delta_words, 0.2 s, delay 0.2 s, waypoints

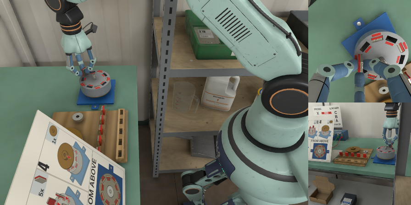R -232 497 634, 3 100 1, 50 -1 -86, 11, tips 0 -10 146, 9 7 147, -17 10 146. Base. Camera 584, 3 72 69, 100 -4 0

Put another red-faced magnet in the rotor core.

R down 10 close 11t500507497i491491495m500500500 B499500500
